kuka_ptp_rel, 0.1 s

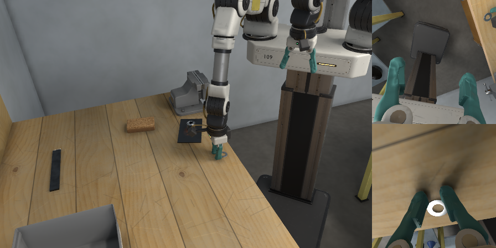R joints 2 65 2 98 -9 16 52, 447 -188 14, 2 -1 -100, -71 -70 0, 16. L joints -25 2 4 125 0 53 29, 340 27 330, 0 0 -100, 0 -100 0, 72. Torso joints 846. Camera 1264 188 742, -71 -43 -55, -48 88 -6

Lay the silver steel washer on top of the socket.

R: PTP_REL {A1 -0.49, A2 -0.13, A3 -0.12, A4 0.58, A5 0.12, A6 -0.47, A7 0.34}
L: PTP_REL {A1 0.01, A2 -0.05, A3 -0.01, A4 0.05, A5 0.01, A6 0.00, A7 -0.02}
